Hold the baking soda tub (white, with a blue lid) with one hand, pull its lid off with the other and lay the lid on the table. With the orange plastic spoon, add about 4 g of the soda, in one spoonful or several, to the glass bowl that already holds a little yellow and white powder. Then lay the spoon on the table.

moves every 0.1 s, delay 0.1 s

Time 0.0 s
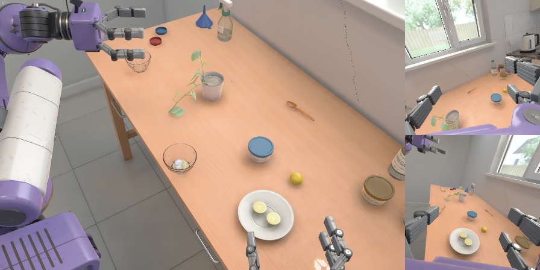C548 R540644320493507600600494507128e477681227 L466604431599507509509500400128e340638464

hold
L502503502497501499500
L505507504491502497500
L509512508484504494500
L513517510477505491500
L515521513472506489500
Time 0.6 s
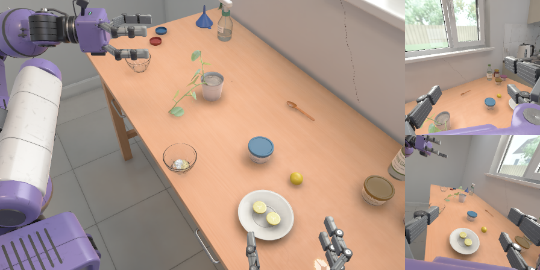C548 R540644320493507600600493507128e477681227 L469608433600502504504482402128e338641464

L516523514471507488500
L517523514470507489500
L518524513469507490500e518555505
L519525510468506492500e530564502
L522525507467505496500e535562500
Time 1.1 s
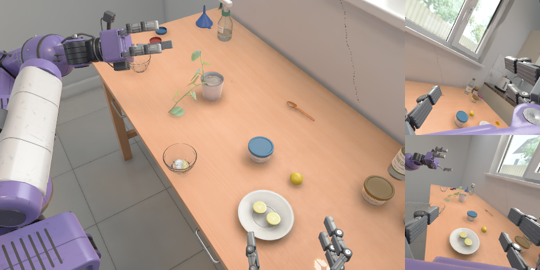C548 R540645320493507600600494507128e477681227 L478620441598481497485432428128e341661465

R501504504500501499500 L524525501468504501500e537547499
R504510509499502498500 L526525496468503507500
R507518517499505495500 L526523491469502512500
R510527525498507493500 L526522487471501517500
R511533532497508492500 L526521484474501521500e540479513
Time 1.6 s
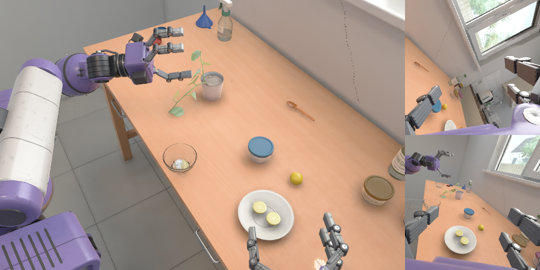C548 R542650326499509600599488502128e477682227 L492633439599490501491402481128e362683466

R511536537496509491500 L526519482477502524500e542468514
R509534541495509492500 L525517479478502526500
R506531545493509494500 L523516478480502527500
R502525548491507497500 L523516477481502528500
R497519551489505500500 L524517477481501529496
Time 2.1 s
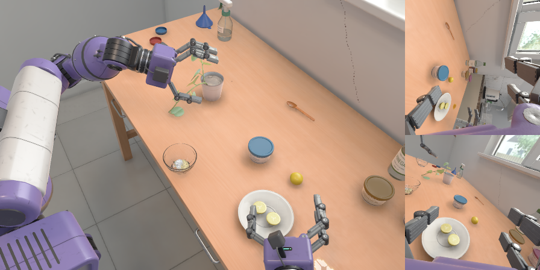C548 R547668348515518597596475490128e480683230 L506643428594535494535409523128e387668472

R494513547489504502500 L522516479484500526500
R493508539491502502500 L519515483488499522500
R492505534492501502500 L517513485490498519500
R493506532492502502493e524465522 L518514486490496518495
R493508533493503501500e522495524 L521518487491494519500
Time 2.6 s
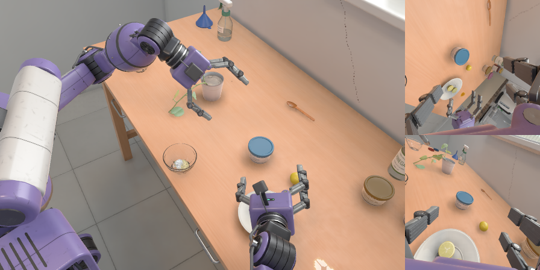C548 R544674371518535592597476490128e496656236 L517651417571568482568442544122e415659467

R492509535494502501476e522524530 L523520487493492520491
R492513536496503498500e519539533 L526525489496488522500
R492517537500505494470e513548533 L530531492500483524489
R492517532503505492500e506547528 L532535494504481524500
R495514522504504493500 L531534497507480522495
